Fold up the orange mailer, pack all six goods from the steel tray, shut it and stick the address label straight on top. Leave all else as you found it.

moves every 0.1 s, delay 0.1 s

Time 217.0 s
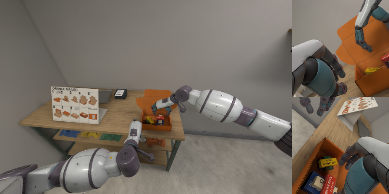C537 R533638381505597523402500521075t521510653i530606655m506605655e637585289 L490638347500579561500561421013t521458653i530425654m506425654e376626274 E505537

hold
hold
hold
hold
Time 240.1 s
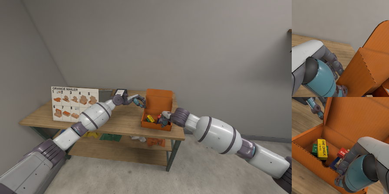C537 R536656367484599500499499600000t522551653i529569654m506566653e637608271 L505640409581556483480500402021t519462653i530421655m506420654e390620297 E505537

L518497499t502501500i500501500m500499500
L515498499t503495498i500504498m500501499
L512499500t503494498
L509500502t502491498i500506498m500504499e504498504
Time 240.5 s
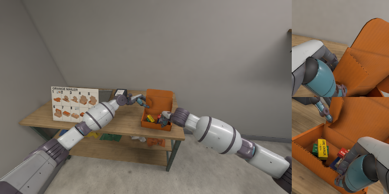C537 R535656368484599501499499600000t522551653i529569654m506566653e637608271 L510639408581556483480500402017t520460652i530423654m506421654e393620298 E505537

L507501503i500506499
L505501504t501494499
L504501504i500504499m500501500
Lt501495499i500504499m500501500
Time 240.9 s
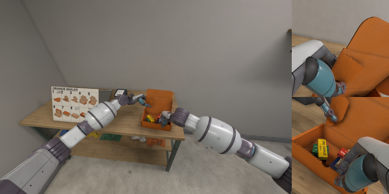C537 R535656368484599501499499600000t522551653i529569654m506566653e637608272 L512640410581556483480500402008t521454651i530428653m506424653e395620300 E505537

L502501503t501494499i500504499m500502500
Lt501494498i500505499
Lt501493498i500506499m500503500
Lt501494499i500505499
